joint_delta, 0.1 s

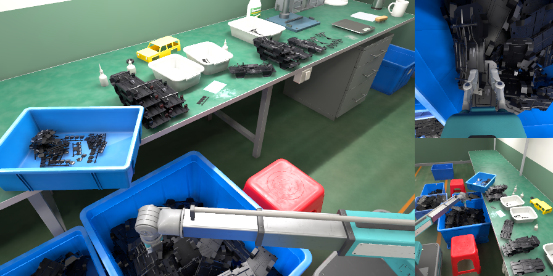R joints 42 211 190 -5 -87 -125, 702 -609 460, -2 -11 -99, -99 12 1, 22. Torso joints 154. Camera 848 -135 1361, -47 -59 -66, -79 62 0

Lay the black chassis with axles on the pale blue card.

R491527527474406498500
